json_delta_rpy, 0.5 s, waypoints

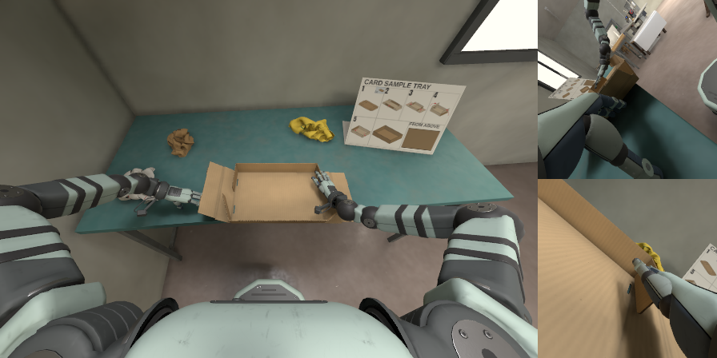R 532 -209 791, 33 23 -92, 94 -1 34, 25, tips 47 87 62, 22 120 81, 4 128 85, -15 122 82. L 441 291 824, 1 -24 -97, 0 97 -24, 81, tips 12 16 100, 18 -93 103, 3 -95 103, -11 -95 100. Base. Head 0 55. Camera 126 1 1466, 57 0 -82, 0 -100 0

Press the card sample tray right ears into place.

{"right": {"position": {"x": 0.5, "y": -0.1, "z": -0.3}, "rotation": {"roll": 0.1, "pitch": -0.1, "yaw": -0.1}, "thumb": {"thumb_x": 0.2, "thumb_y": 0.1, "thumb_z": 0.2}, "index": {"index_x": 0.0, "index_y": 0.0, "index_z": 1.0}, "middle": {"middle_x": 0.0, "middle_y": 0.1, "middle_z": -0.1}, "ring": {"ring_x": -0.1, "ring_y": -0.4, "ring_z": -0.5}}, "left": {"position": {"x": -0.9, "y": -47.6, "z": 31.9}, "rotation": {"roll": 0.0, "pitch": 0.0, "yaw": 0.1}, "thumb": {"thumb_x": 0.5, "thumb_y": 14.6, "thumb_z": -10.7}, "index": {"index_x": -0.2, "index_y": -18.7, "index_z": -14.1}, "middle": {"middle_x": 1.1, "middle_y": -21.2, "middle_z": -18.5}, "ring": {"ring_x": 0.0, "ring_y": -15.9, "ring_z": -11.6}}, "base": {"forward": 0.0, "left": 0.2, "turn_left": 0.0}}
